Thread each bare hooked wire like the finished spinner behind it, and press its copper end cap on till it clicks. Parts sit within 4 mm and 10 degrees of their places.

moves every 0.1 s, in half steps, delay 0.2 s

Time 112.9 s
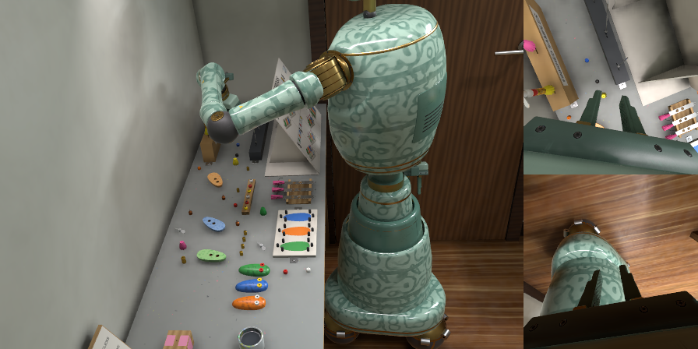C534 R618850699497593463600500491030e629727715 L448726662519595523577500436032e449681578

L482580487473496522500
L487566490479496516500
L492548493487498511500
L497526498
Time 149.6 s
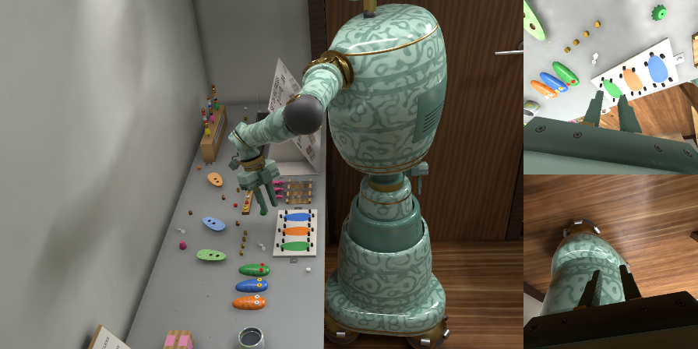C534 R618850699497593463600500491030e629727715 L477737550521594473578500562026e504646520

L558524409498482499500e568484498
L557526410498482499500e541468505
L555524409497482498500e513458510
L552522415497482498500e493460512
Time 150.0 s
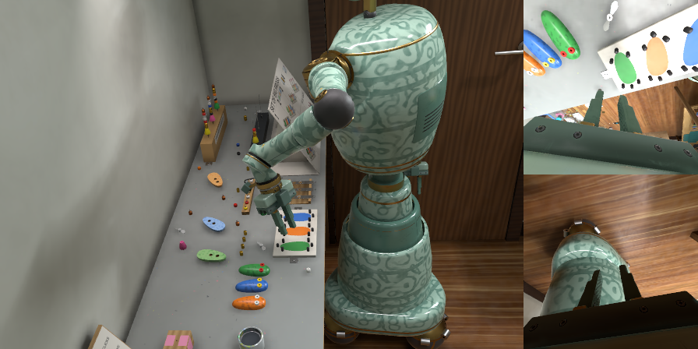C534 R618850699497593463600500491030e629727715 L487742533525593475570500571026e521643519

L538522434498486499500e482474508
L524524459500492500500e476490505
L511514481500496500500e483498502
L503504495
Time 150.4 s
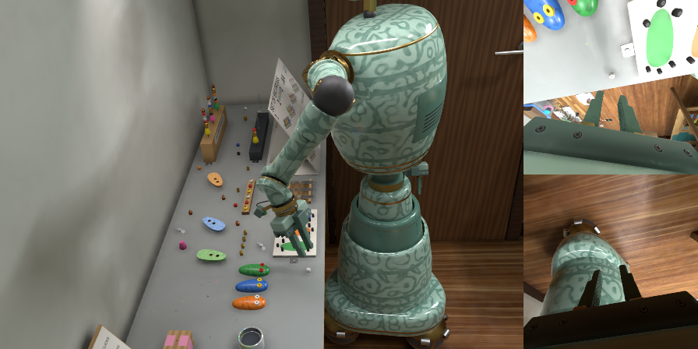C534 R618850699497593463600500491030e629727715 L498747516530593477561500579026e521636521

hold
hold
hold
L499520502e475508499
L499542502e454520499
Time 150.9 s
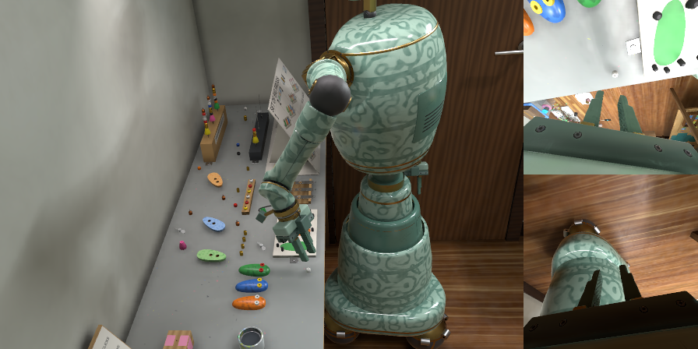C534 R618850699497593463600500491030e629727715 L499749513530593478560500580026e519636521

L499552502
L499550502
L501540503
L499528502
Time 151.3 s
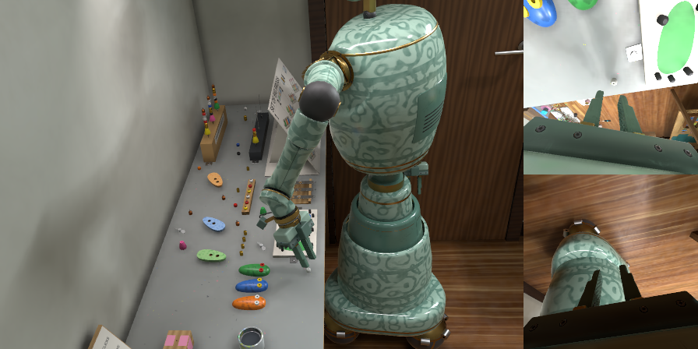C534 R618850699497593463600500491030e629727716 L499756514530593478560500580026e512640520

L499516502
L500508500
hold
hold
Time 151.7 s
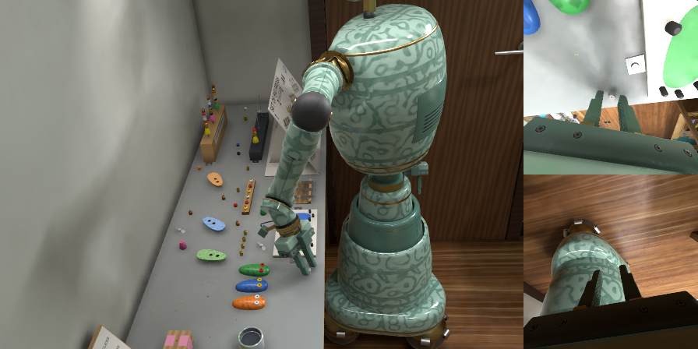C534 R618850699497593463600500491030e629727716 L499763514530593478560500580026e508645520

hold
L500498500500500500474
hold
hold
hold
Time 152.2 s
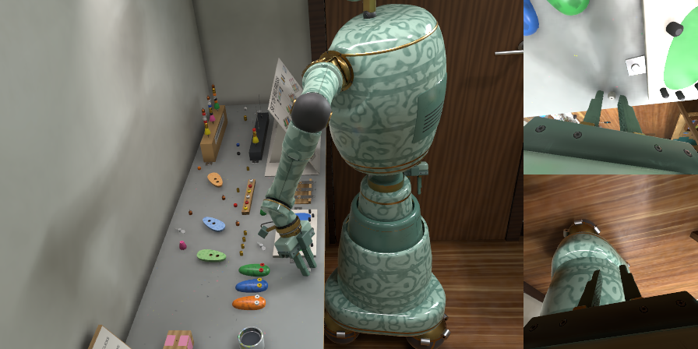C534 R618850699497593463600500491030e629727716 L499763514530593478560500580026e508645520

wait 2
L500474500
L498446503e530460504
L489430519501502503500e534448509
L477430540502506504500e525450512
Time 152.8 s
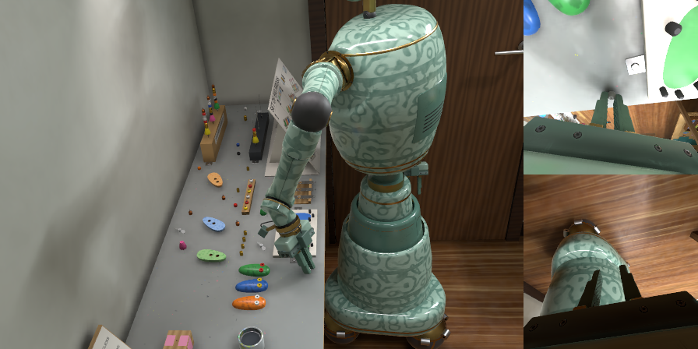C534 R618850699497593463600500491030e629727716 L499763514530593478560500580011e509643520

L462452566506510506500e504468509
L448478585507512508500e484492504
L443492594508514510500e469508501
L442494596510514511500e465516500
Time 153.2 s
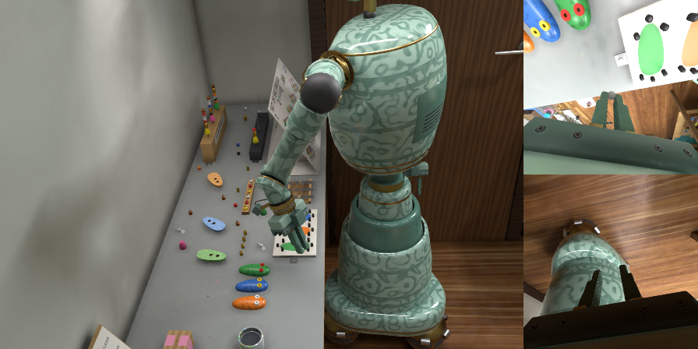C534 R618850699497593463600500491030e629727716 L496749519527594478562500578011e514634522

L443494594510514511500e462518501
L444494592510514511500e459524504
L443494594511514509500e453528505
L442492596511514509500e450532506
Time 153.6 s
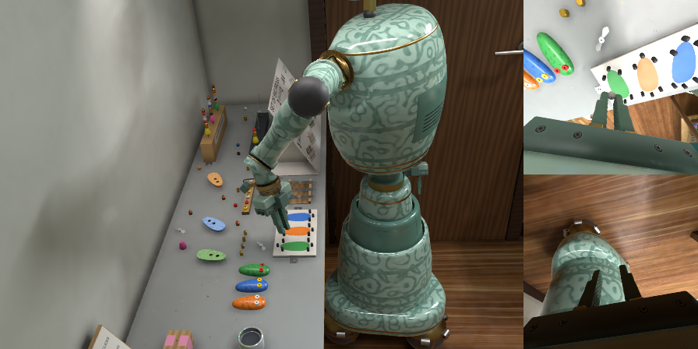C534 R618850699497593463600500491030e629727715 L484747539519596481569500572011e506636522

L445492595509514508500e443534511
L445492595509514508500e441536514
L445494595511514509500e442538517
L445492595511514509500e441540521
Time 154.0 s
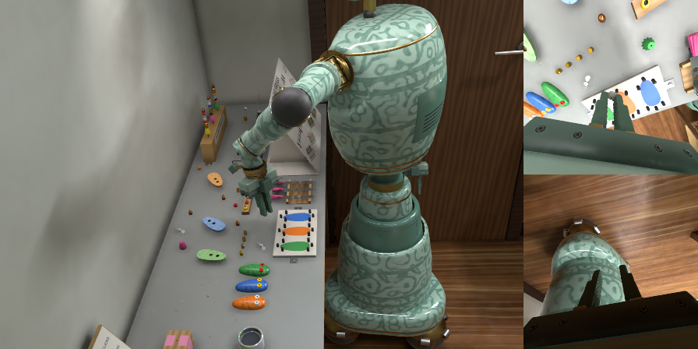C534 R618850699497593463600500491030e629727715 L471745562510599487577500563011e496643524

L451490596509514508500e437540528
L457490598509516505500e436544534
L465486600505518503500
L473482602502520501500
